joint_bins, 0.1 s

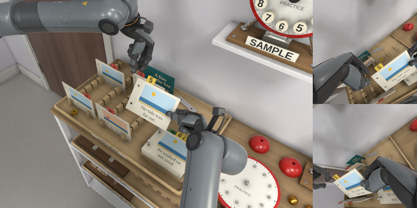R joints 25 41 -21 99 87 -56 71, 613 -89 186, -17 97 -17, 82 4 -57, 0, tips 16 39 123, 24 53 125, 6 52 123, -13 42 58. L joints 75 42 -59 90 70 -93 66, 629 65 260, -36 -4 -93, -93 -11 36, 12, tips 17 -32 123, 25 -61 125, 6 -61 124, -13 -42 62. Torso joints 638. Base. Camera 252 -339 727, 50 43 -75, 67 -74 2

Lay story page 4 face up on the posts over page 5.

131 131 127 126 130 119 138 0 128 128 128 128 128 128 128 128 128 128 128 128 115 145 129 154 116 135 136 32 128 128 128 128 128 128 128 128 128 128 128 129 128 128 128 128
